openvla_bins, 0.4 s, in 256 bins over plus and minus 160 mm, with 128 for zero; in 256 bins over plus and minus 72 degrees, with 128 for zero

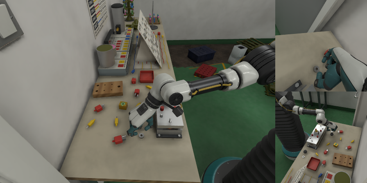R 13 167 599, 2 75 66, -89 32 -34, 19, tips 17 23 106, 17 71 108, 6 44 74, -10 40 66, -22 39 59. Base. Camera 550, -4 -74 -67

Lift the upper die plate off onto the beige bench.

127 102 105 128 128 129 50 128 128 128 128 128 128 128 128 128 128 128 128 128 128 128 128 128 128
